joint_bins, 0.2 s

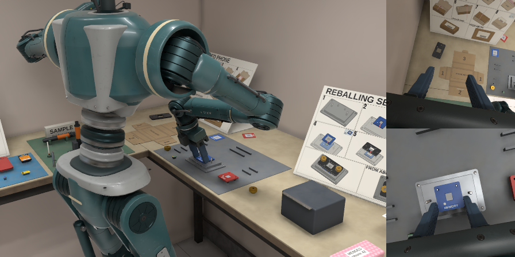R joints 56 16 -99 111 -145 94 111, 340 -18 29, 33 -9 -94, -21 -98 2, 47. L joints 5 77 22 112 -95 89 4, 428 435 336, 48 -13 -86, -26 -97 0, 60. Torso joints 478. Base. Camera -632 -934 638, 67 65 -35, 69 -72 -2

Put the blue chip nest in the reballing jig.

128 128 128 128 128 128 128 145 128 128 128 128 128 128 128 140 128 128 128 128
